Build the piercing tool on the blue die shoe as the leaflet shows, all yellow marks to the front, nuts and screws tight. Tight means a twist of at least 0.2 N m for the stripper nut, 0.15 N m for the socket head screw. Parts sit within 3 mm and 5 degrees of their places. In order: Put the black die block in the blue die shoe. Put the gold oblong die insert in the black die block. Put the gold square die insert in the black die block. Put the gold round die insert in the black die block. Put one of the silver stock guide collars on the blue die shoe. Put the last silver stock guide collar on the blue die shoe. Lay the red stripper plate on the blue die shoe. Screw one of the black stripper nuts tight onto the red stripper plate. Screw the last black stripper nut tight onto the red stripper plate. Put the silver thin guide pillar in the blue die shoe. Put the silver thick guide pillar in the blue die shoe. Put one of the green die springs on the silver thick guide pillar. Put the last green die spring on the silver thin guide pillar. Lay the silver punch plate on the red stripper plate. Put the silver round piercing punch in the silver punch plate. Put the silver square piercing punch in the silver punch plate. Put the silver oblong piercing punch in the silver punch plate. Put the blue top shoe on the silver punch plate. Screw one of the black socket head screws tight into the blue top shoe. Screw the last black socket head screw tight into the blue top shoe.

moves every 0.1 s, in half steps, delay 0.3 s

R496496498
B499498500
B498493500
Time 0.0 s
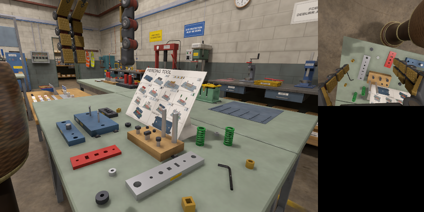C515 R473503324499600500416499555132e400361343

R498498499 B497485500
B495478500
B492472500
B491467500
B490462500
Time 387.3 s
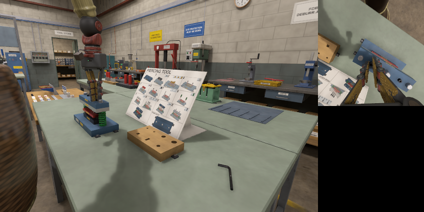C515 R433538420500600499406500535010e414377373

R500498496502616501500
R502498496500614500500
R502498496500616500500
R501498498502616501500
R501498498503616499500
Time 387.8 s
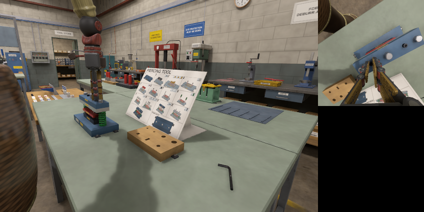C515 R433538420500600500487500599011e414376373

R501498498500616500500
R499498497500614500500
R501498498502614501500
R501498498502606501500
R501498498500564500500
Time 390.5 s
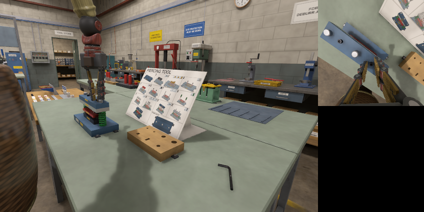C515 R433538420500600500599500489022e413376373

R502498496500382500500
R502500496500390500478
R502500496500432500500
R502500496500476500500
hold
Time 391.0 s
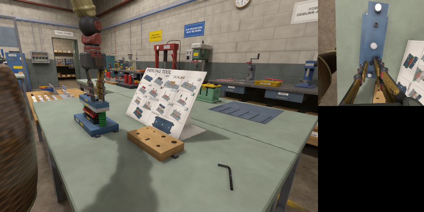C515 R433538420500600500556500583022e413376373

hold
hold
hold
hold
R502498496500506500500
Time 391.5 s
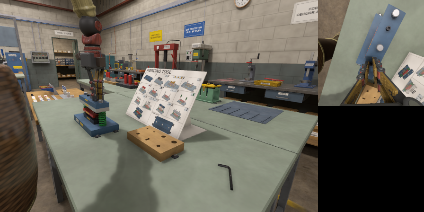C515 R433538420500600500538500592011e414376373

R501498498500538500500
R501498498500572500500
R501496498500588500500
R501496498502592501500
R501496498502592501500
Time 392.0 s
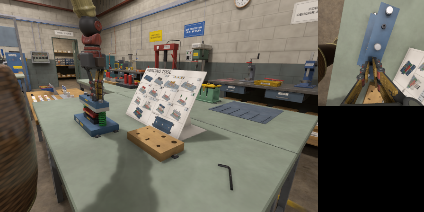C515 R433538420500600500555500583011e414376373

R501496498500588500500
R502496496500566500500
R501496498500540500500
R501496498503530499500
R501496498503526499500
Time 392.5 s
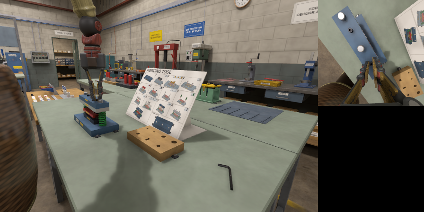C515 R433538420500600499599500517011e414376373

R501496498500516500500
R501496498500506500500
hold
hold
R501496498500510500500
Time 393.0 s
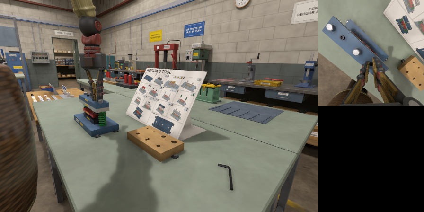C515 R433538420500600500600500495011e413376373

R501496498500518500500
R501496498502514501500
hold
hold
R501496498501500498512
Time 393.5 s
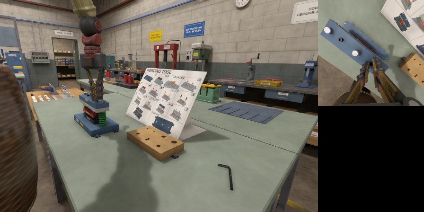C515 R433538420500600499599500487010e413376373

hold
hold
hold
hold
hold
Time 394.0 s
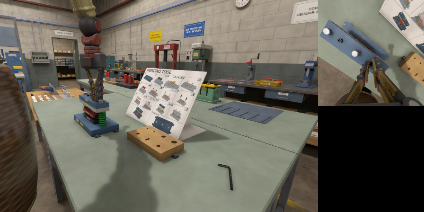C515 R432538420500600499599500486010e413376373

R500498496
hold
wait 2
R500496496500450500500
R500496496500402500500
R502496496500384500500
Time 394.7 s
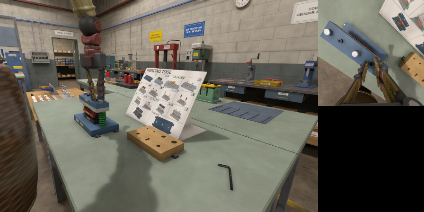C515 R433538420500600500599500486022e413376373

R502496496500382500500
R502496496500382500500
R502496496500382500500
R502496496500382500500
R502496496500382500500
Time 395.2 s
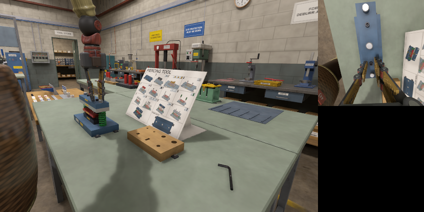C515 R433538420500600500571500570022e413376373

R502498496501382498500
R503498497501382498500
R502498496498382499500
R501500498498390499478
R501500498500432500500
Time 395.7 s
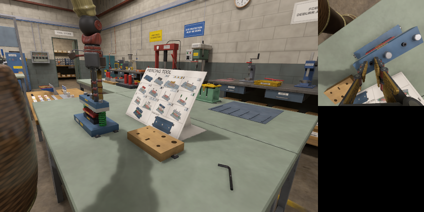C515 R433538420500600500480500598022e413376372

R502498496500476500500
hold
hold
hold
hold
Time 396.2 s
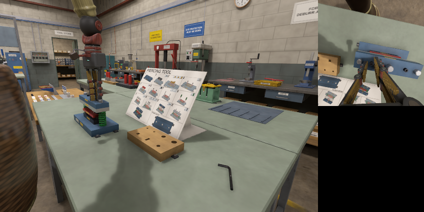C515 R433538420500600500418500557019e414376373

hold
hold
hold
R502498496500544500500
R502498496500588500500
R500496496500606500500
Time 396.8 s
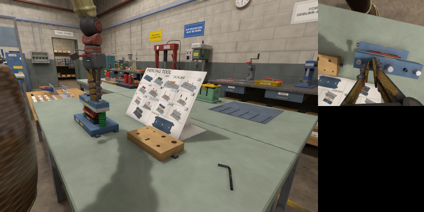C515 R433538420500600500418500558011e414376373

R499496497501602498500
R500496496500578500500
R502496496502550501500
R502496496502538501500
R502496496500536500500
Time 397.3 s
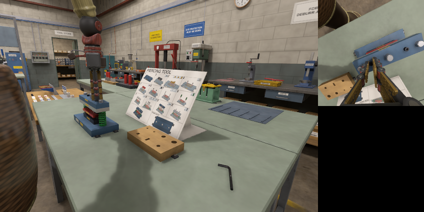C515 R433538420500600499475501597011e413376373

R502496496500536500500
R502496496500490500500
hold
hold
hold
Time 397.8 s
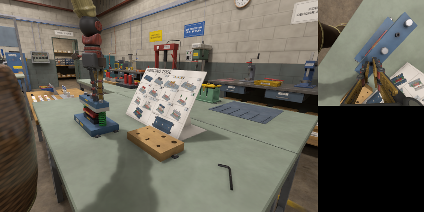C515 R433538420500600500515500599011e414376373

hold
R499498497502544501500
R499498497502590501500
R499498497502608501500
R500498500502608501500
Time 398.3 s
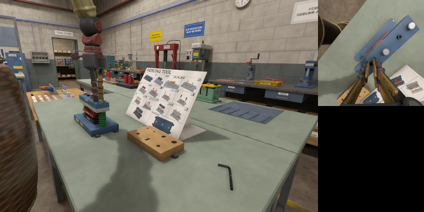C515 R433538420500600500508500600011e414376373

R501498498502608501500
R500498500502610501500
R500498500500610500500
R501498498500602500500
R501498498502564501500
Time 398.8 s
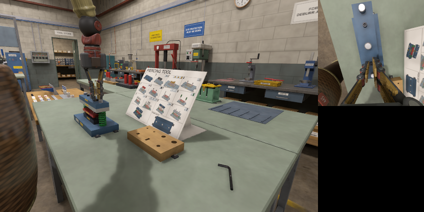C515 R433538420500600500588500548011e414376373

R501498498
hold
hold
R501498498503500499511
R501496498
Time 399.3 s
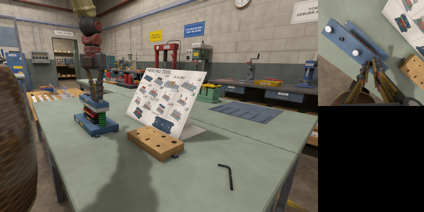C515 R433538420500600500600500491011e413376373

R501496498500500500500
hold
hold
hold
hold
hold
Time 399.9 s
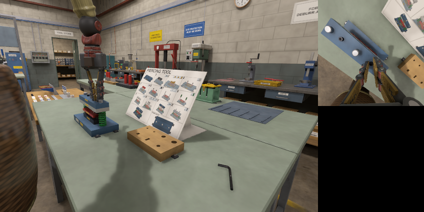C515 R433538420500600499600500491017e413376373

R500488496
R499476497502498501539
R493460497502492501500
R485450494500480500500
R471444492498454499500
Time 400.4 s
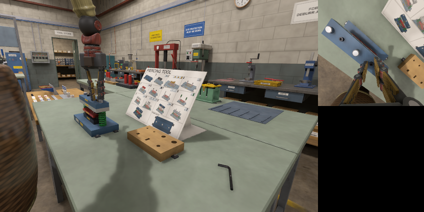C515 R433537420500600500600500491022e413376373

R458444491498432499500
R451446492500416500500
R450450489500406500500
R452454490500404500500
R454458491498408499500
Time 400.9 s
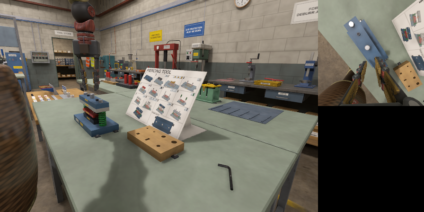C515 R426525419501600500597499523031e407367364

R455462489498412499500
R454468491499418502500
R458482491499432502500
R468496493499448502500
R483506495499470502500
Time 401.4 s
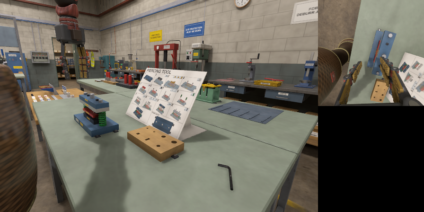C515 R413513417501600501545499589061e398360354

R495510496
R499506497
hold
hold
hold
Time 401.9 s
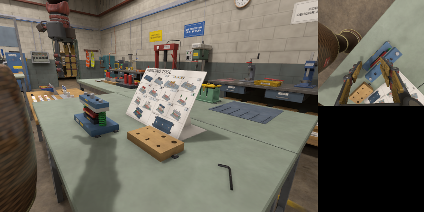C515 R406513416500600500506500600061e395360353

R502498496
hold
R502498496
hold
hold
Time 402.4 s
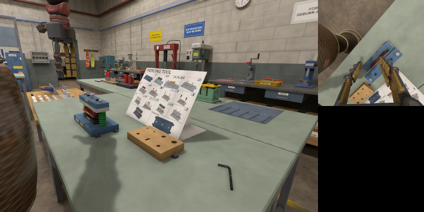C515 R406513416500600500506500600061e396360353

hold
hold
hold
hold
hold
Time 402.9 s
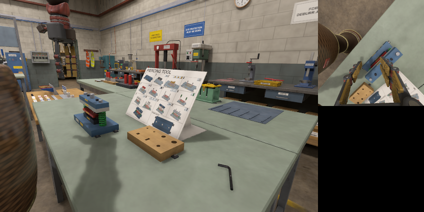C515 R406513416500600500507500600061e396360353

hold
hold
hold
hold
hold
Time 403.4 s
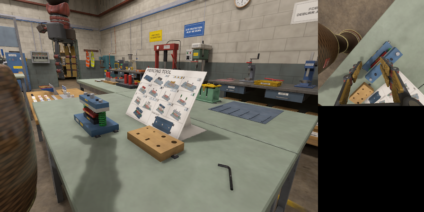C515 R406513416500600500507500600061e396360353

done
